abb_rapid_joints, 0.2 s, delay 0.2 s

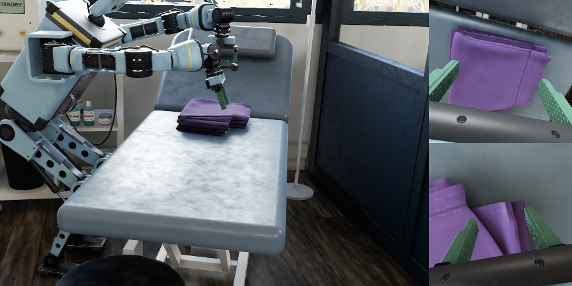R joints 127 14 -88 66 75 -81 52, 703 -86 833, 34 -1 -94, 0 -100 1, 66. L joints 141 19 -92 59 101 -101 -49, 647 164 942, -1 1 -100, 100 1 -1, 110. Torso joints 267. Base. Camera 924 -2128 1358, -12 94 -32, 99 14 4
T_ROB_R: MoveAbsJ [127.4,14.3,-88.3,65.6,74.8,-80.6,52.1], vmax, fine, tool0;
T_ROB_R: g_MoveTo 65.5;
T_ROB_L: MoveAbsJ [141.1,19.5,-91.7,59.0,100.7,-101.0,-49.2], vmax, fine, tool0;
T_ROB_L: g_MoveTo 110.0;
Set_torso [267.2];
Set_base [0.0,0.0,0.0];

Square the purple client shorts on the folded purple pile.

T_ROB_R: MoveAbsJ [127.1,13.7,-88.3,64.0,74.9,-80.3,51.2], vmax, fine, tool0;
T_ROB_L: MoveAbsJ [140.8,18.7,-91.8,57.3,100.6,-101.0,-50.2], vmax, fine, tool0;
Set_base [11.6,0.0,0.0];
